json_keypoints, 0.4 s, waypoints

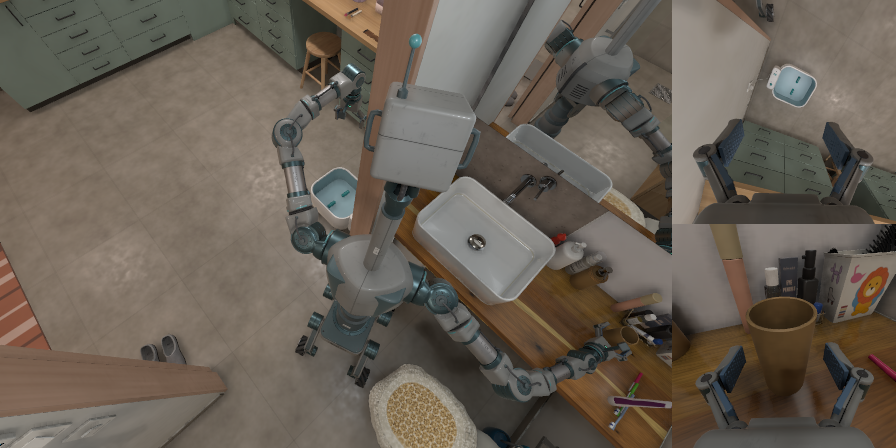R 270 -923 874, 74 -64 -20, -66 -75 1, 95. L 568 317 1106, 0 0 -100, 0 100 0, 96. Base. Camera -318 -24 2089, 41 17 -90, 43 -90 2
{"right": {"points": [181.0, -845.7, 898.0, 307.3, -879.5, 873.2, 232.0, -966.2, 873.9]}, "left": {"points": [568.7, 317.1, 1226.3, 568.4, 375.2, 1106.4, 568.4, 259.2, 1106.3]}, "base": [0.0, 0.0, 0.000]}

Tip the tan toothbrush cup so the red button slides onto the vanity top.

{"right": {"points": [190.9, -852.4, 895.8, 302.8, -902.9, 870.8, 254.9, -957.3, 871.3]}, "left": {"points": [568.4, 317.6, 1226.5, 568.1, 375.7, 1106.6, 568.1, 259.7, 1106.5]}}
